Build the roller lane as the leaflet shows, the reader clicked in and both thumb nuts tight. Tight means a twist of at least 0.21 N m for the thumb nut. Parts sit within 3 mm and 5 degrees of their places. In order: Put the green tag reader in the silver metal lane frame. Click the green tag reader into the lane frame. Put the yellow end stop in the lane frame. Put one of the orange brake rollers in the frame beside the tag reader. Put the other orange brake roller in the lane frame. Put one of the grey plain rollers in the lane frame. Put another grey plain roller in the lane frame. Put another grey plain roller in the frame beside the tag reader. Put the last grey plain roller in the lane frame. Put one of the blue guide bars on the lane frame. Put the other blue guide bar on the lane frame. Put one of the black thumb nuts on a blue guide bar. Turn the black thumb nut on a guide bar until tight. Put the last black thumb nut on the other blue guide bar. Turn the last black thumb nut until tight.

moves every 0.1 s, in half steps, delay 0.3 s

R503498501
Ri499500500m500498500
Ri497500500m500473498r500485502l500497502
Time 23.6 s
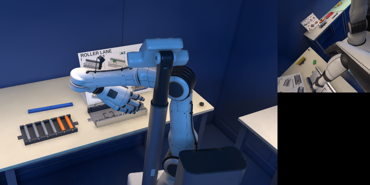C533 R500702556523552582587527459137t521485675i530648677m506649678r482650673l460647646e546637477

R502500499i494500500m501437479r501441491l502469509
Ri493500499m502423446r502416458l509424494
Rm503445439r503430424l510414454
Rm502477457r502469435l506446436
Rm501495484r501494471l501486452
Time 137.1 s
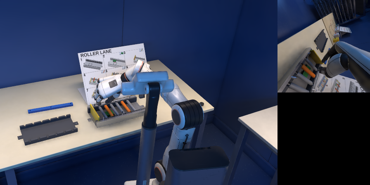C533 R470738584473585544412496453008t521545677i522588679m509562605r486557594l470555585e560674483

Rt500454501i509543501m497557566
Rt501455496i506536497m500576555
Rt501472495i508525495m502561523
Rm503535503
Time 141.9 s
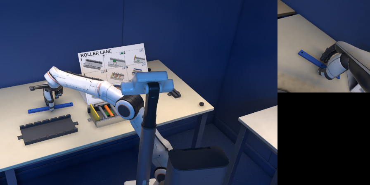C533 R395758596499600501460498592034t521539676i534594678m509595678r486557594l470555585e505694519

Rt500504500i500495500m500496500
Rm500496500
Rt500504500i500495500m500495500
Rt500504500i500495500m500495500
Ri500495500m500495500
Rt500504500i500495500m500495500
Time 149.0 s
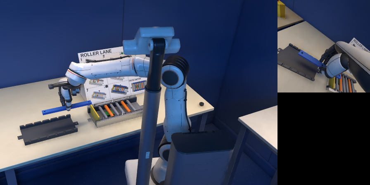C533 R430727555497600502455497589017t521546676i533584678m508584677r486560580l469559573e543637496

R563520430497498497500
R554518439
R532510464
hold
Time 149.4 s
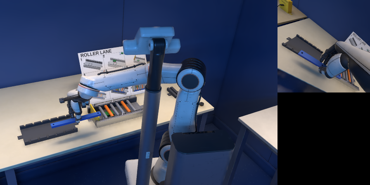C533 R443732539498600502453497588017t521546676i533584678m508584677r486560580l469559573e559636491

hold
R499498503499498498500
Rt500514496m500494498r500501499
R502498499
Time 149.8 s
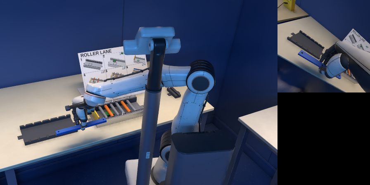C533 R449735533499600502453498588017t521546676i533584678m508584677r486560580l469559573e567637490

hold
B504495500
B510486500
B518475500
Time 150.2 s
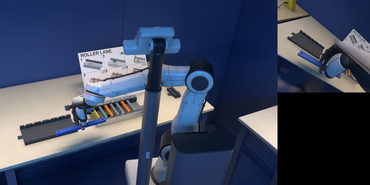C533 R449735533499600502452498588017t520546676i533583678m509584678r486561579l469559573e566637490

B524466501
R504498505498500501500 B530459501
B533454500
B536449500
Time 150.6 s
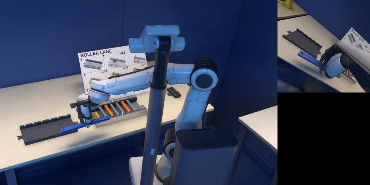C533 R455734539499600502452498588017t520546676i533583678m509585678r486561579l469559573e571637495

B537449501
R500498500t502514496 B536450501
B534453501
B531457501
